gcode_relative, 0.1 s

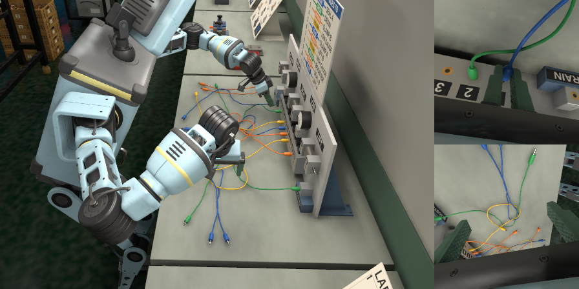R 406 -342 239, 0 34 -94, -100 1 0, 110. L 644 311 69, 49 -1 -87, 2 100 -1, 12. Base. Camera 393 -1113 912, 1 80 -60, 100 0 2

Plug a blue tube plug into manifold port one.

T2 G91 G1 X2.4 Y-2.2 Z-1.4 A0.0 B0.0 C0.0 S0.0
